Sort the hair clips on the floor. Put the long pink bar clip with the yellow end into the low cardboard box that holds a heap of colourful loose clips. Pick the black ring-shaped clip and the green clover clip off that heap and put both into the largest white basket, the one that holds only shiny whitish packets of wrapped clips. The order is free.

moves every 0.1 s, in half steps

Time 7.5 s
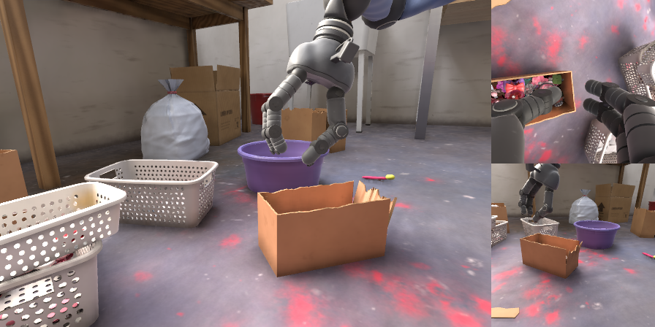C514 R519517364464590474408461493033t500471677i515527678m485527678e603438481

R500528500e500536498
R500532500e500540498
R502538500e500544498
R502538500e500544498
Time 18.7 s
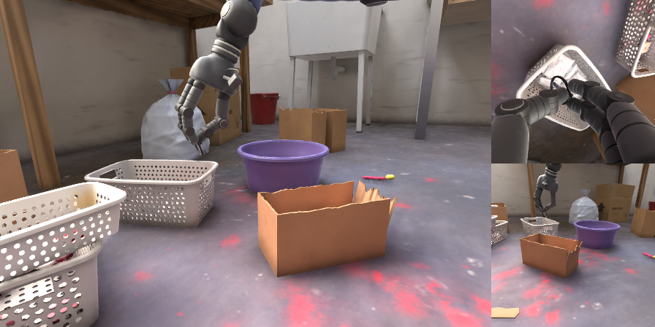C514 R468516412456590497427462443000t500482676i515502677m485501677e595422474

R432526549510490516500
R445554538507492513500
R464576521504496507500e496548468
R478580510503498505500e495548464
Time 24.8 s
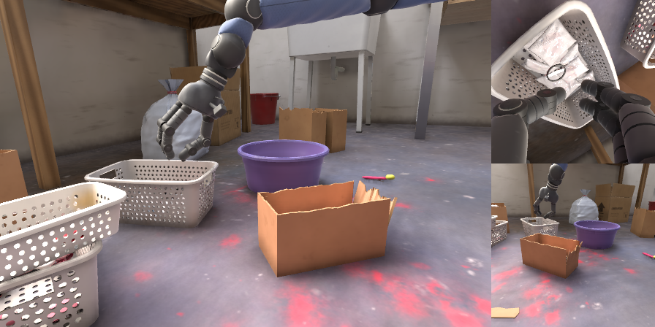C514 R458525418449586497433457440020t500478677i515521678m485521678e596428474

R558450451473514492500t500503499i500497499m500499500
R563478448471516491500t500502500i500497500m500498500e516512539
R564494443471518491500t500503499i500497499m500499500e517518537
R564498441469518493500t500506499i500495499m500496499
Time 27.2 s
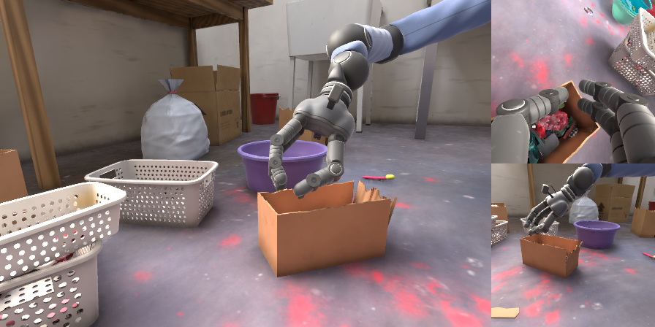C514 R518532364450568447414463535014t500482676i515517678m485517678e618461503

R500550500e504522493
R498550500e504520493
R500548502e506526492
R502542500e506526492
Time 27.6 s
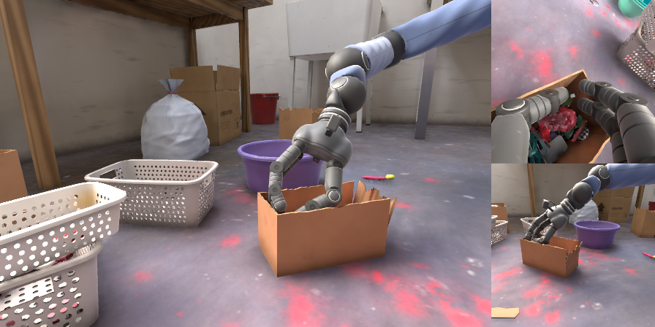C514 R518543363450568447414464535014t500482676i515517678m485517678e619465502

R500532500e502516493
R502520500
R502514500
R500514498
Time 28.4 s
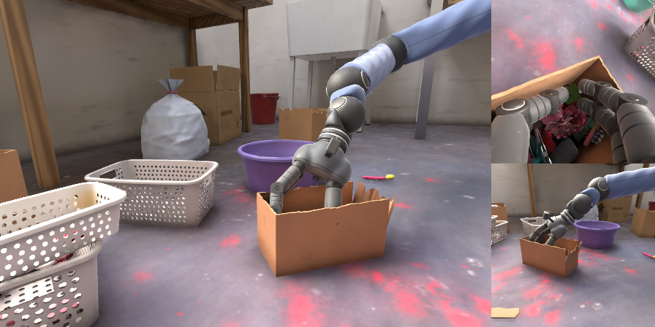C514 R518552363450568447414464535013t500482676i515517678m485517678e619469500

R500502502m500500501
Rt500498501
hold
R500504502501498498500
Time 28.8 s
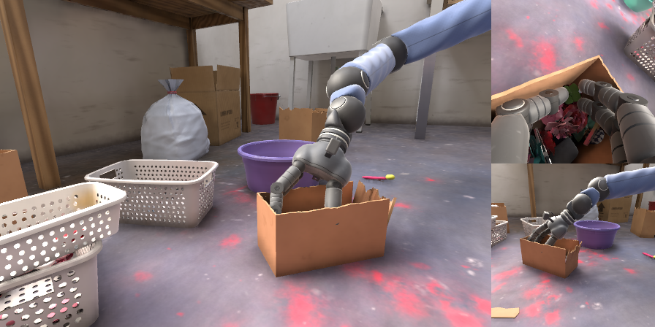C514 R518552363450568447414464535014t500481676i515517678m485518678e619469500

R500504502503496495500
R500504500504496493500
R500502500504496493500
R500502502503496495500t500498501
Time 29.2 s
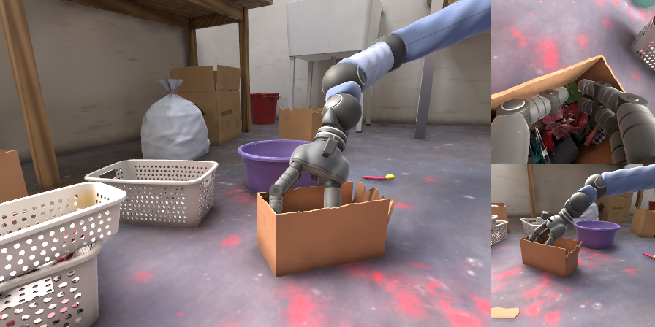C514 R519552363454572447411467532013t500481676i515517678m485518679e617468498

hold
Rm500500499
Ri500502500
hold
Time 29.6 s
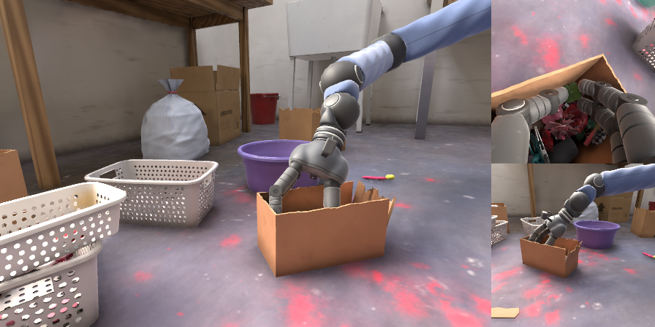C514 R519553363455572447411467531013t500481677i515517678m485517678e617467498

Rt500498501
hold
hold
Ri500502501
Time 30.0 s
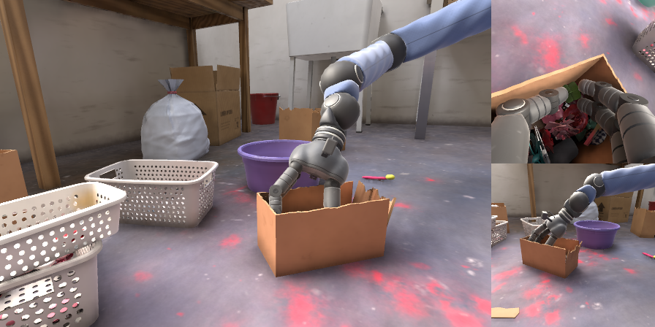C514 R519553363455572447411467531014t500481677i515517678m485517678e617467498

hold
Rt500505500i500497501m500496501
Rt500506500i500496501
Ri500495500
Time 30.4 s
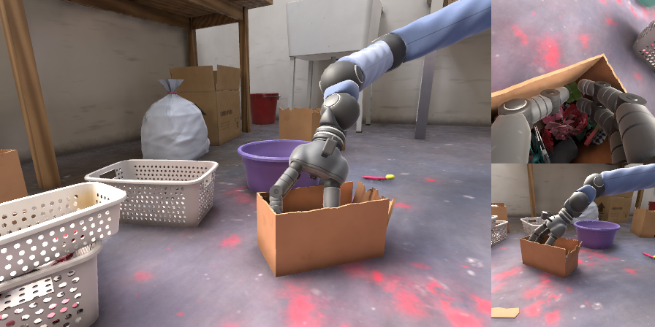C514 R519553363455572447411467531010t500483677i515515679m485515679e617467498

Rt500507499i500494499m500499499
Rt500501499i500494499
Ri500494500m500499499
Rt500504499i500499500m500495499
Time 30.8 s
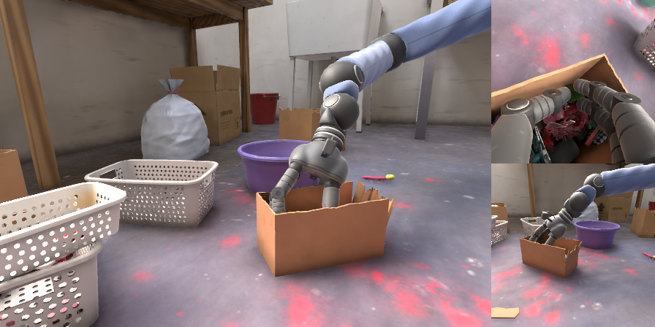C514 R519553363456572447411467531005t500485677i515509678m485516678e617467498

Rt500508497i500499498m500494498
Ri500500498m500494498
hold
Rt500506498
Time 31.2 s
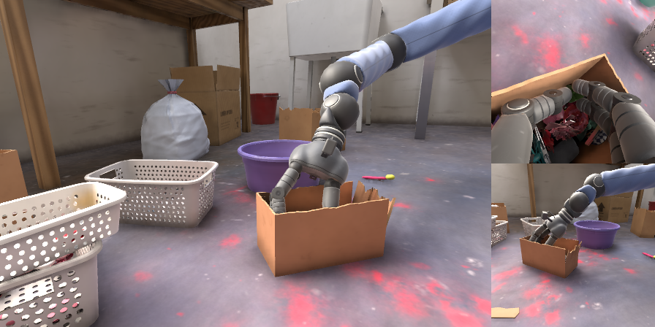C514 R519553363456572447411467531003t500487677i515508676m485516678e617467498

hold
hold
hold
hold
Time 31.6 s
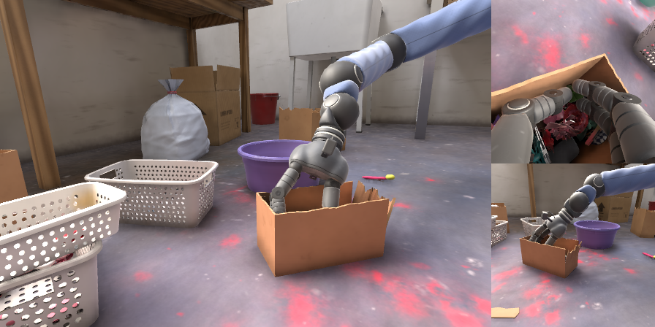C514 R519553363456572447411467531002t500487677i515508676m485516678e617467498

hold
R500498498504500507500
R501496498508500517500
R504496499509500518500
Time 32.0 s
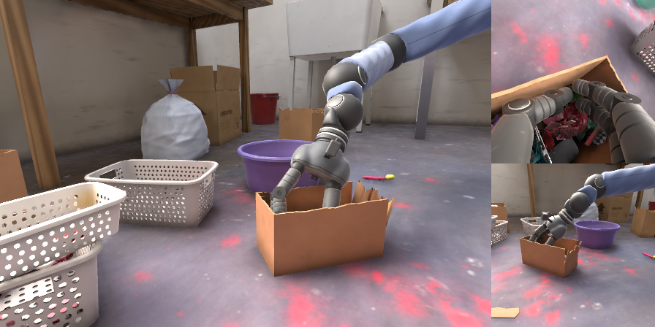C514 R519553363452571449412462529000t500489676i515508676m485514678e617468498

R504496499507502519500
R502496500507502519500
R502496500507500519500
Re503502503
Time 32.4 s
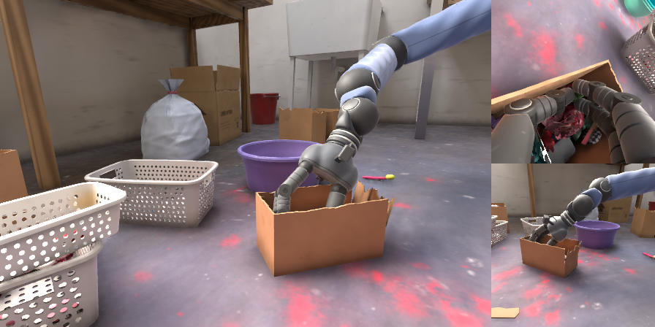C514 R519552363442567453418449527000t500491675i515508676m485513677e619469499

R502498501501500506500
Ri500499500m500497499
Rt500499500i500501501m500498500
hold
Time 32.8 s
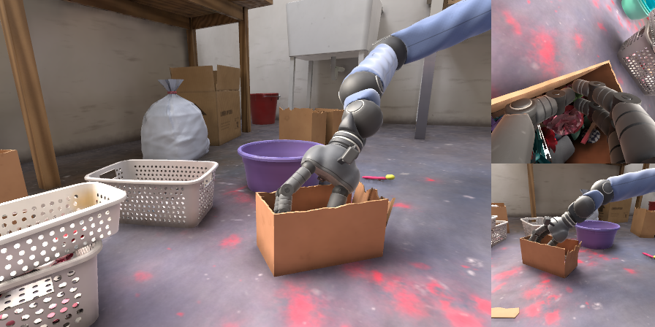C514 R519552363441566454420447527000t500491675i515508676m485512677e619469500

hold
hold
hold
hold
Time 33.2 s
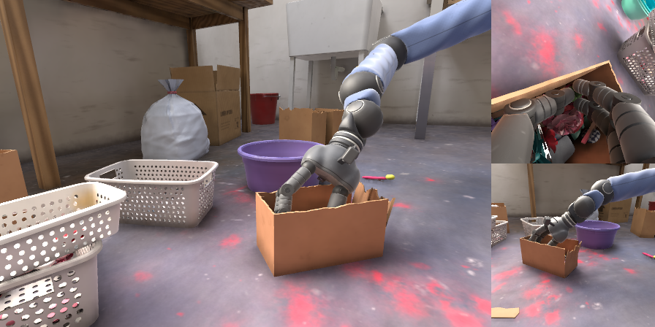C514 R519552363441566454420447527000t500490675i515509677m485512678e619469500

hold
hold
Rt500501500
hold
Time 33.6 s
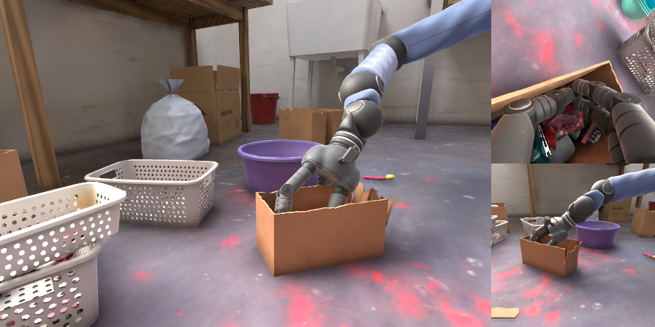C514 R519552363441566454420447527000t500490675i515509677m485512678e619469500

hold
Rm500499500
R498496500t500499500m500501500
Rt500498500i500502500m500502500
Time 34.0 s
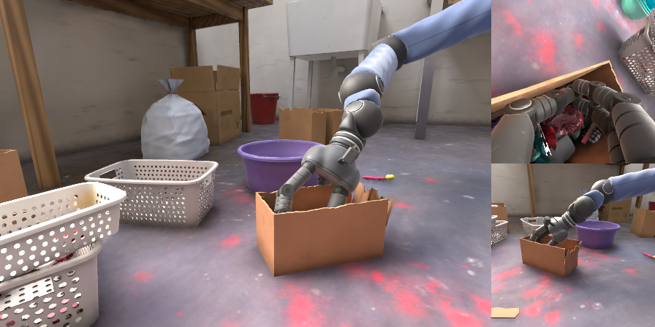C514 R519552363441566454420447527000t500490676i515509677m485512678e619469500

Rt500496500i500504500m500503500
Rt500495500i500505500m500504500
R500498500
Rt500496500
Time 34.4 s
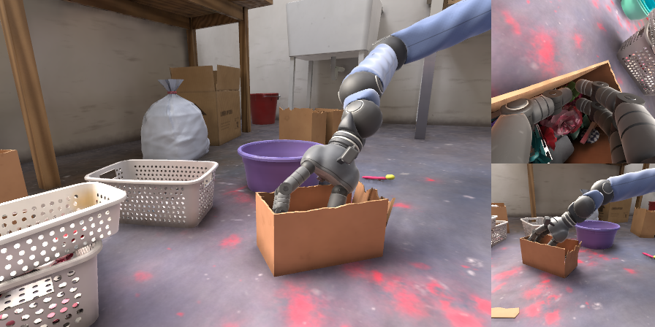C514 R519552363441566453420447527005t500487675i515513677m485515678e619469500

Rt500496500
Ri500501500
hold
Rt500497501
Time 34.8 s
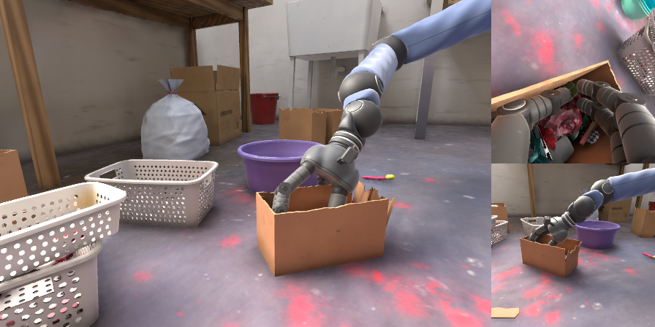C514 R519552363441566454420447527008t500485675i515514677m485516678e619469500

hold
hold
hold
R498498500496490493500t500498502
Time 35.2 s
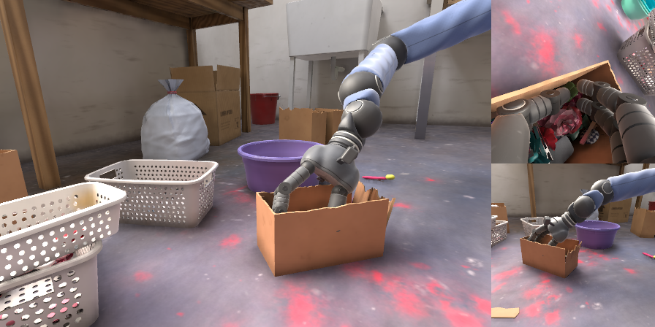C514 R519552363441566454420447527009t500484675i515514677m485516678e619469500

R496498499492480483500
R494498501491476482500
R494498499491476482500
R494498499491476482500t500501499m500499500
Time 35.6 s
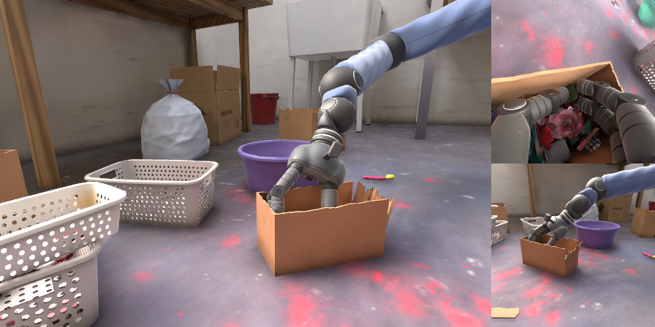C514 R518553363458569441410459516011t500482677i515515677m485517678e617466499

R496498499491478482500
R496498499493486487500t500502499
hold
hold
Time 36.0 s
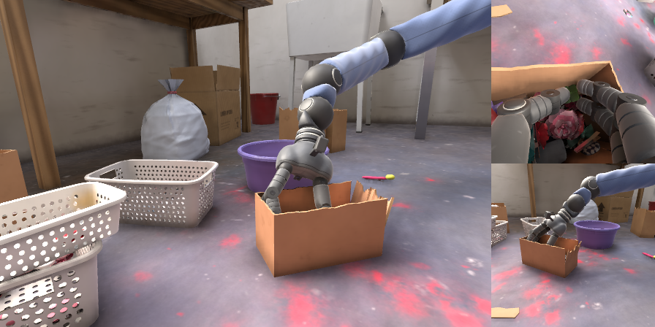C514 R518553363470569434406468508009t500484676i515514677m485517678e615465497

Rt500501499m500499499
hold
hold
Rt500501500m500498500
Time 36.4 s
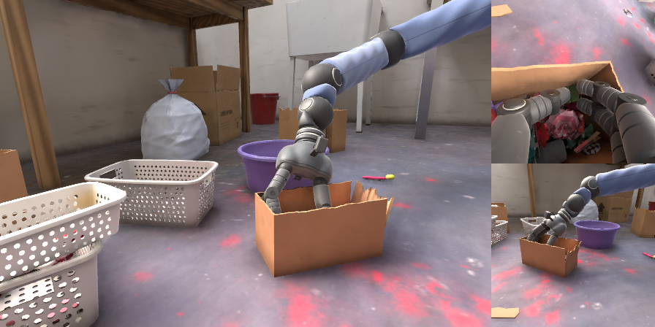C514 R518553363470570434406468508009t500484675i515514677m485516677e615465497

hold
Rt500497501i500497501m500501500
Rm500502500
Rt500497501i500497501
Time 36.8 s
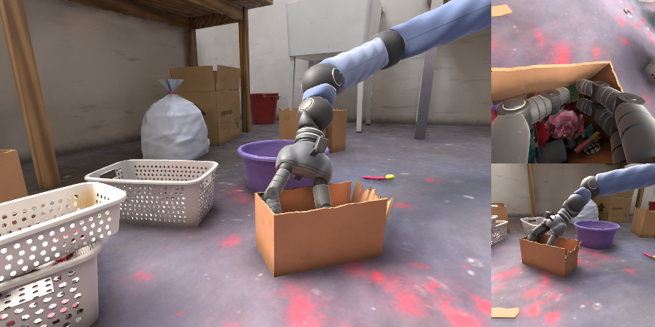C514 R518553363471570434406468508010t500483676i515513678m485516677e615465497

Ri500495500
Ri500495500
Ri500497500
Rt500503499i500497498m500499500
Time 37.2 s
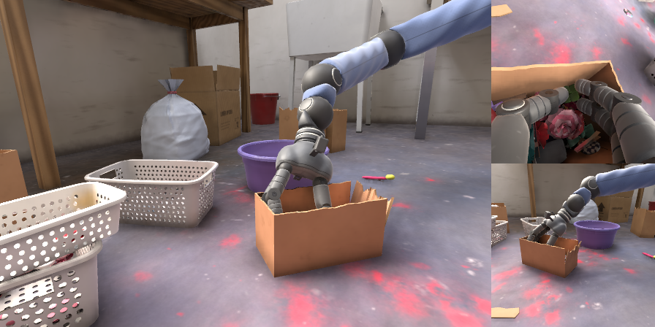C514 R518553363471570434406468508010t500481676i515511679m485516677e615465497

Rt500506498i500495497m500497499
Rt500507498i500494497m500496499
Rt500503499i500496499m500498500
Ri500497499
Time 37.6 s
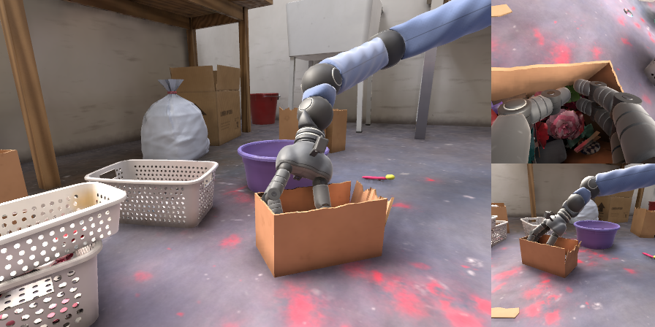C514 R518553363471570435406468508005t500485675i515510677m485516677e615465497

hold
hold
R501500496505498497500
R501498496509498496500
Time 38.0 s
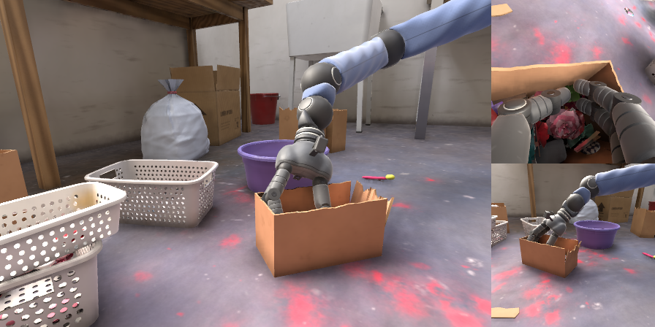C514 R518553363471571436405468507005t500485675i515509677m485516678e614464496

hold
R500498498502500500500
R500498498502500500500e494496493
Re497498495
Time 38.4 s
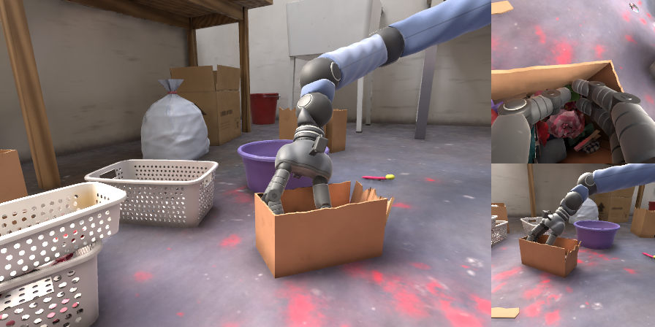C514 R518553362473573438405469506004t500485675i515508677m485516678e613462495

hold
hold
hold
R500496500
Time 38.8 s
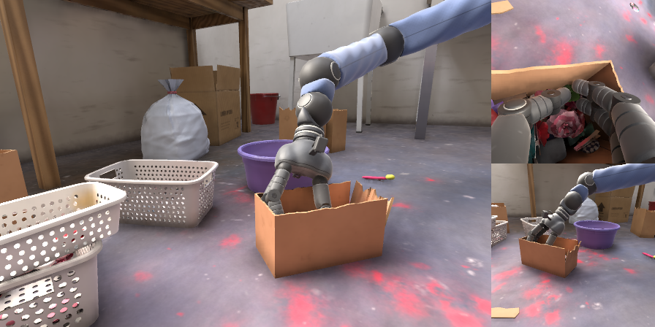C514 R518553362473573438405470506004t500485675i515508677m485516678e613462494

R502494500
hold
Rt500502500i500499500m500498499
Rt500501500
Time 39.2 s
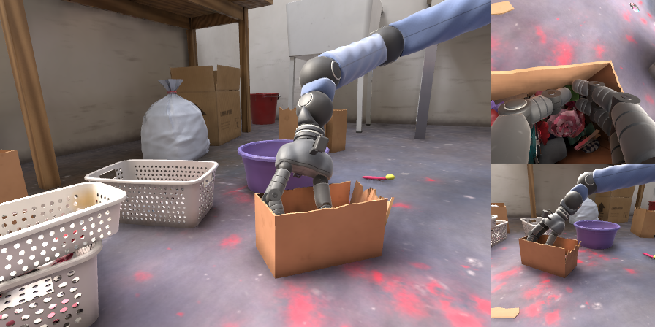C514 R518552362473573438405470506003t500486675i515508677m485515677e613462495

Rm500499500
Rt500501500i500499500m500498500
Rm500499500
hold
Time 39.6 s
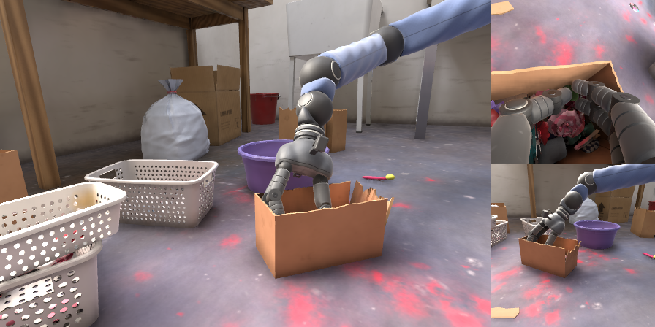C514 R518552362473573438405470506001t500487675i515507677m485514677e613462495

Rt500502500i500498500m500499500
Rt500501500i500499500
hold
hold
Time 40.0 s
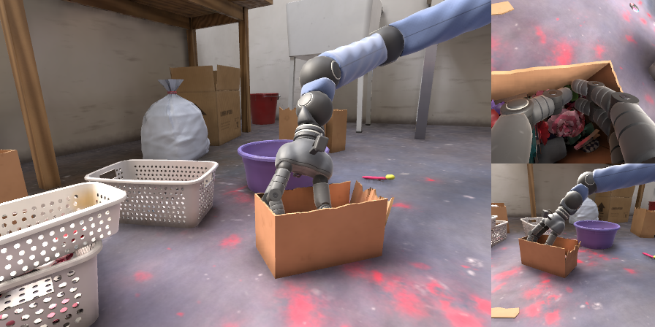C514 R518552362473573438405470506000t500487675i515507677m485514677e613462495

R500496500
hold
Rt500502499i500498499m500498499
hold
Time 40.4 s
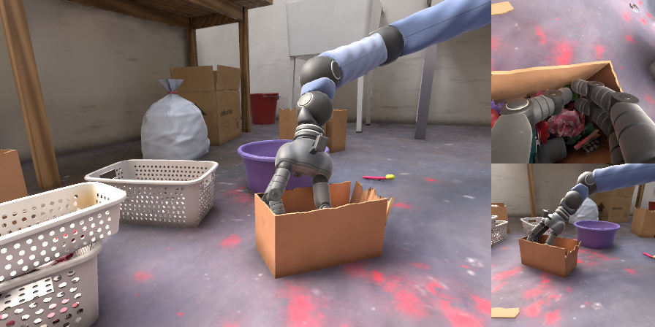C514 R518552362473573438405470506000t500487675i515507677m485513677e613462495

R500496500m500498500
hold
R500496500i500499500
hold
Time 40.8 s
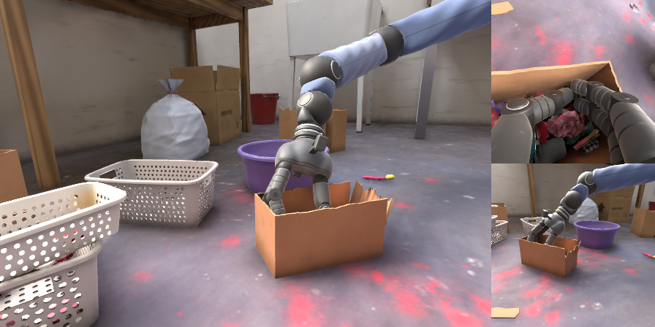C514 R518552362473573438405470506000t500489675i515505677m485512677e613462495

Ri500499500
hold
hold
hold
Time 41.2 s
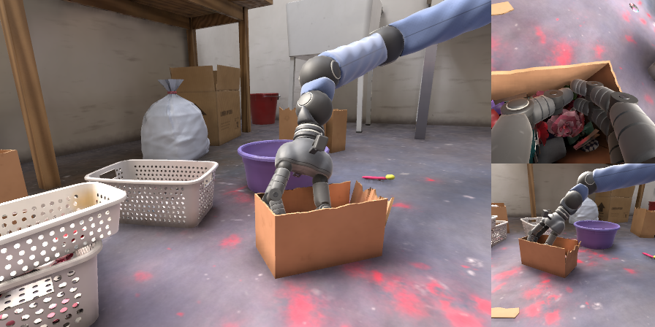C514 R518552362473573438405470506000t500489675i515505677m485512677e613462495

hold
hold
hold
hold
hold
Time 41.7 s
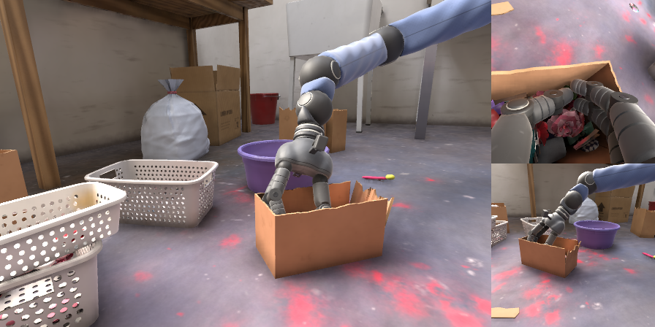C514 R518552362473573438405470506000t500489675i515505677m485512677e613462495

hold
hold
hold
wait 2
Rt500503499i500498499m500498499
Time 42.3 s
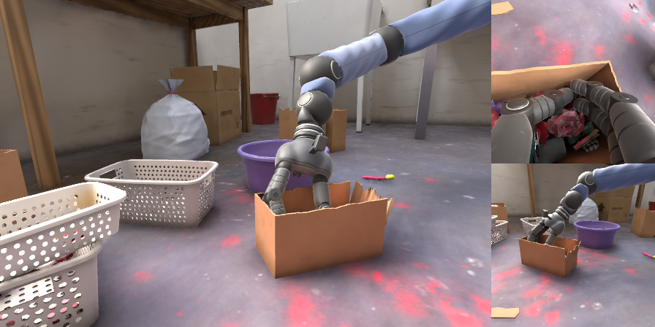C514 R518552362473573438405470506000t500489675i515505677m485512677e613462495

Ri500497499m500497499
hold
Rt500503499i500497499m500497499
Rt500504498i500496498m500496498
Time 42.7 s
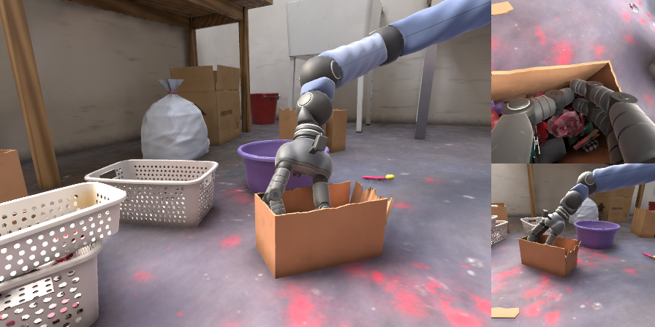C514 R518552362473573438405470506000t500490674i515505677m485510677e613462495

Rt500505498i500494498m500495498
Rt500505498
Rt500505498
hold
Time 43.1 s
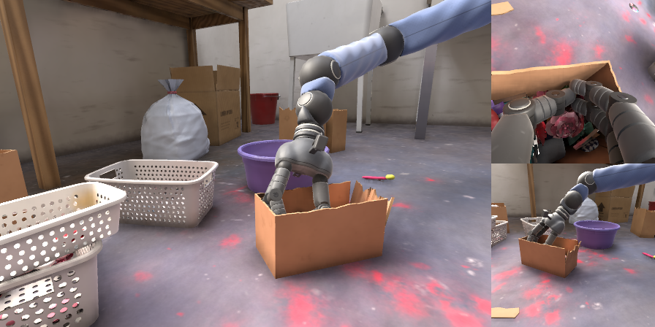C514 R518552362473573438405470506000t500492674i515504677m485508676e613462495

R500498500i500494498m500497499
hold
hold
hold
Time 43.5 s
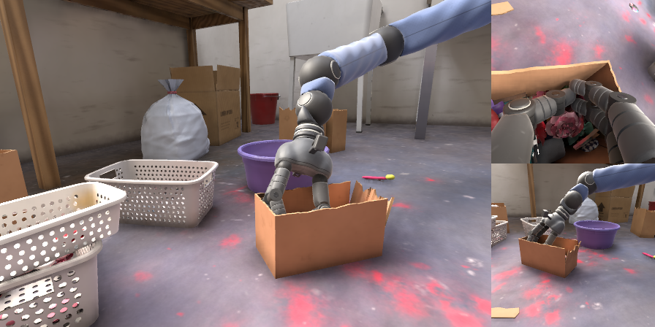C514 R518552363473573438405470506000t500492674i515504677m485508676e613462495

R500496500t500504499i500495498
Rt500503499m500498499
R500494502i500496498
R500492502t500503499
R500490500t500501500i500497499m500499500
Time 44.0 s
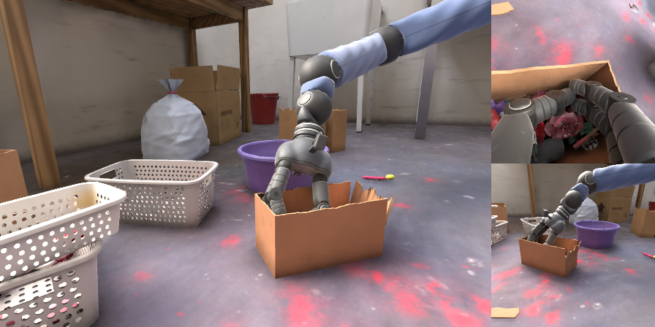C514 R518552363473573438405470506000t500492674i515504677m485507676e613462495

R500490500t500499501i500499500m500502501
Rt500501500m500501501
Rt500502499i500498499m500499500
Rt500504498i500496498
Rt500505498m500497499
Rt500505498i500495498m500497499
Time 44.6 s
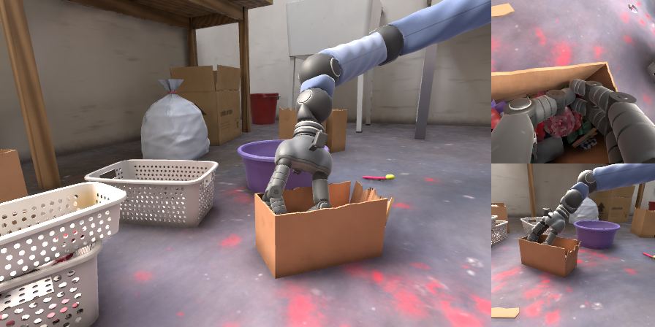C514 R518551363473573438405470506000t500492674i515504677m485507676e613462495

R501484504m500498499
R502466508504500501500t500499501i500499500m500502501
R504458509511498502500t500498501i500502500m500503501
R508464508518494500500t500493502i500508501m500507502
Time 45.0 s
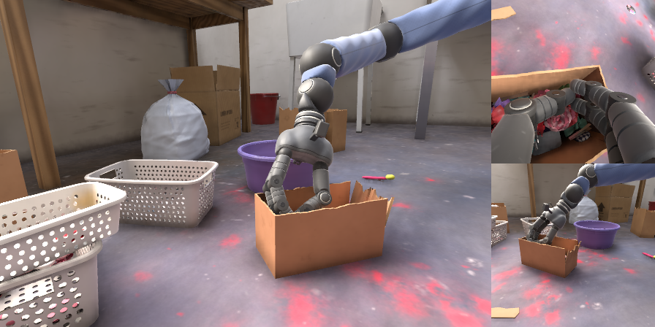C514 R518545364472575440405469504000t500491675i515504677m485508677e612458497

R509472510527492500500t500490501i500513500m500510501
R510472508531492499500t500490501i500513501m500509501
R511474510533492500500e466450461
R511474510533492500500
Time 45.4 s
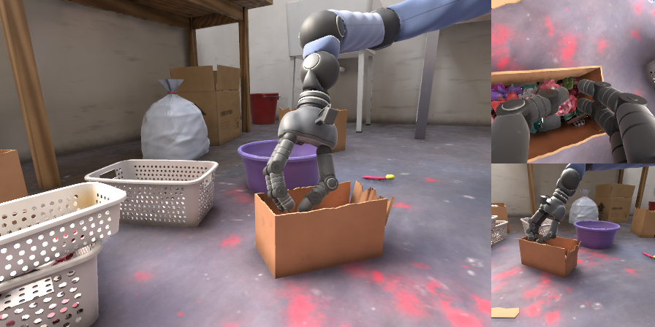C514 R521540367475586456405469492014t500481676i515517678m485517678e607448491

R510474508531492499500
R510476508531492499500
R508480508527494500500
R507484504523494501500
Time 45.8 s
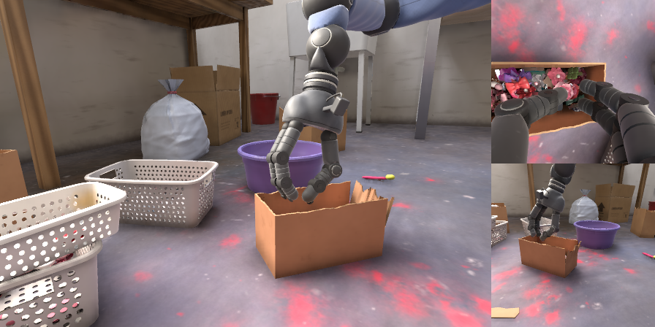C514 R523536370477593473406471481016t500480676i515519678m485518678e601440483

R503490503
R502494500506500499500
hold
hold
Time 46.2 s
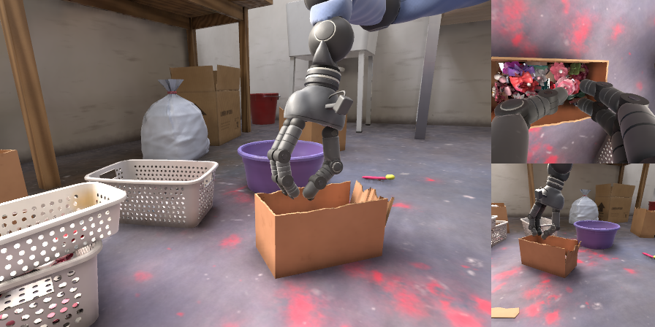C514 R523535370477595478406473478016t500480676i515519678m485518678e599438480

R486492501512502497500
R467486502521504493500
R451484502522504490500
R440486506520504491500e473470404
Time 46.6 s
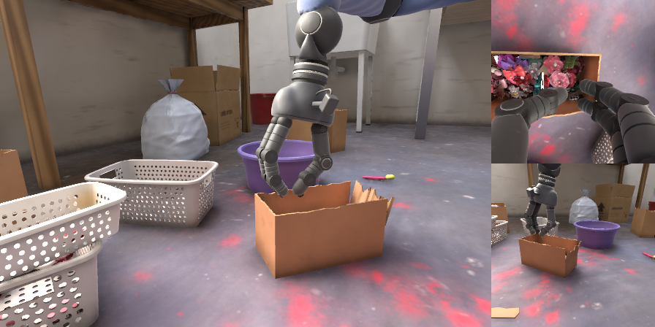C514 R517534371481598489405479477016t500480676i515519678m485518678e594434467

R442488508
R450492508506502501500
R471498507
hold
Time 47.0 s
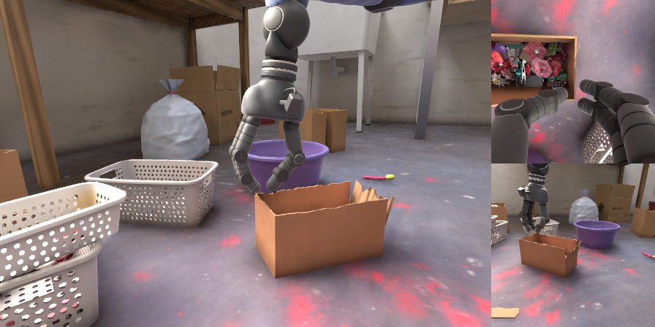C514 R506533373484599495404483478016t500480676i515519678m485518678e592431456

R500496500
hold
R501496498498500500500
R507496494491500504500
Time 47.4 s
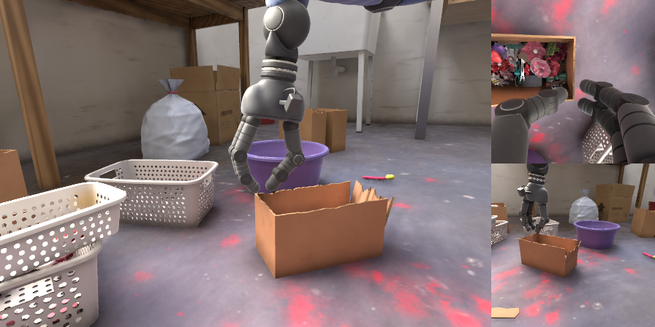C514 R506533373483598495404483478016t500480676i515519678m485518678e592431456

R513494493483500508500
R518494489474502510500
R521494487468504514500
R521496487464504515500
